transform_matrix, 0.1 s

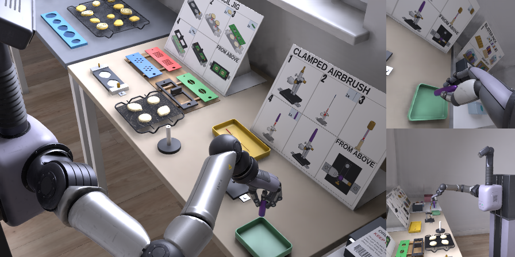R 442 -381 115, 0 0 -100, 78 -62 0, 8, tips 12 28 104, 20 48 105, 5 49 105, -8 36 47. Base. Camera -240 -892 972, 53 59 -61, 74 -68 -1
matrix: 0.624 0.782 0.001 0.442 0.782 -0.624 0.000 -0.381 0.001 0.000 -1.000 0.115; gripper: 0.008; thumb: 0.012 0.028 0.104; index: 0.020 0.048 0.105; middle: 0.005 0.049 0.105; ring: -0.008 0.036 0.047
base: 0.000 0.000 0.000

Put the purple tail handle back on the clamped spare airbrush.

matrix: 0.455 0.890 0.001 0.442 0.890 -0.455 0.002 -0.381 0.002 0.000 -1.000 0.143; gripper: 0.000; thumb: 0.013 0.037 0.101; index: 0.019 0.044 0.104; middle: 0.005 0.043 0.103
